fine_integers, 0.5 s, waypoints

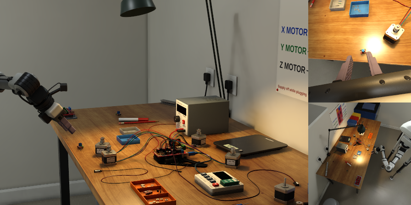R 528 -310 80, 51 -38 -77, -58 -81 1, 34. Base. Camera -990 -1171 548, 92 33 -21, 34 -94 0
52800,-30994,7976,26382,-8473,9461,3435,0,0,0

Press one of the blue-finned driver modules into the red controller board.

52171,-31507,6827,26431,-8390,9466,3435,-11,-5,-1
